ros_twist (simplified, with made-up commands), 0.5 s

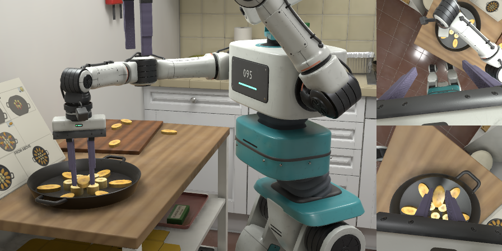R 585 -64 68, -1 -1 -100, 98 -22 0, 33. L 440 -19 405, 0 0 -100, 0 -100 0, 128. Base. Camera 804 1228 556, -36 -90 -26, -93 37 -1

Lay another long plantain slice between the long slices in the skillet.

right_twist: {linear: {x: 0.000, y: 0.006, z: -0.035}, angular: {x: 0.00, y: 0.00, z: 0.02}}
right_gripper: {position: 0.029}
left_twist: {linear: {x: 0.000, y: 0.000, z: 0.000}, angular: {x: 0.00, y: 0.00, z: 0.00}}
left_gripper: {position: 0.128}
cmd_vel: {linear: {x: 0.000, y: 0.000}, angular: {z: 0.000}}
